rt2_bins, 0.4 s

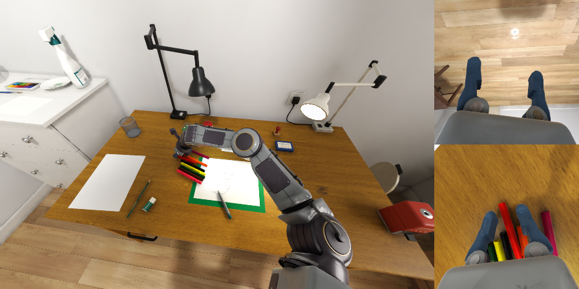R 597 -364 786, 53 1 -85, 3 -100 0, 28. L 348 178 975, 3 -5 -100, -100 -6 -3, 72. Base. Head -60 49. Camera 199 -68 1367, 33 -57 -75, -87 -50 0

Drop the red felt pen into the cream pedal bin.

0 128 131 125 129 126 138 155 128 128 128 128 128 128 0 128 128 128 128 128
